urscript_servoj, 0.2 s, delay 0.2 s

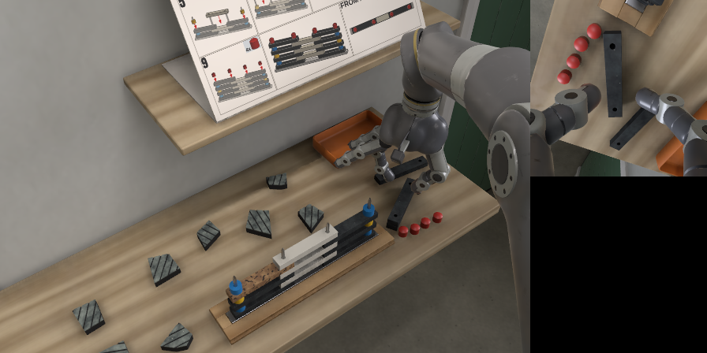R joints 8 44 0 72 -19 75 -78, 726 -88 98, 2 2 -100, 67 74 3, 34, tips 0 -30 175, 30 120 161, 0 28 178, -30 119 162. Torso joints 630. Base. Camera 64 249 847, 69 -7 -72, -17 -98 -6
servoj([0.1357, 0.7600, -0.0070, 1.2585, -0.3367, 1.3046, -1.3577])
rq_move(198)
set_thumb([0.000, -0.030, 0.175])
set_index([0.030, 0.120, 0.161])
set_middle([0.000, 0.028, 0.178])
set_ring([-0.030, 0.119, 0.162])
set_torso([0.630])
set_base([0.000, 0.000, 0.0000])

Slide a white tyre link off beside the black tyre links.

servoj([0.0194, 0.6069, -0.0374, 1.3738, -0.3477, 1.3548, -1.1355])
set_index([0.030, 0.124, 0.157])
set_ring([-0.030, 0.124, 0.158])
